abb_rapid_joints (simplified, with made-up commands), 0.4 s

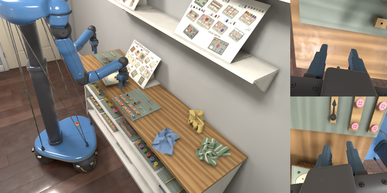R joints -12 8 101 0 -109 66, 471 -132 886, 0 1 -100, -81 -59 -1, 32. L joints 46 1 113 1 -110 -31, 336 472 904, 6 4 -100, 25 -97 -3, 44. Torso joints 730. Base. Camera 117 -1449 1862, 31 73 -61, 94 -32 10
T_ROB_R: MoveAbsJ [-11.8,8.0,101.3,0.4,-109.1,65.6], v10, fine, tool0;
T_ROB_R: g_MoveTo 31.9;
T_ROB_L: MoveAbsJ [45.5,0.7,113.3,0.8,-109.9,-30.6], v10, fine, tool0;
T_ROB_L: g_MoveTo 44.4;
Set_torso [729.6];
Set_base [0.0,0.0,0.0];

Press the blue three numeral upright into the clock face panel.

T_ROB_R: MoveAbsJ [2.1,7.4,102.2,-0.1,-109.4,43.0], v300, fine, tool0;
T_ROB_L: MoveAbsJ [45.5,0.7,113.4,0.7,-109.9,-30.5], v10, fine, tool0;
Set_base [0.2,-0.1,0.0];
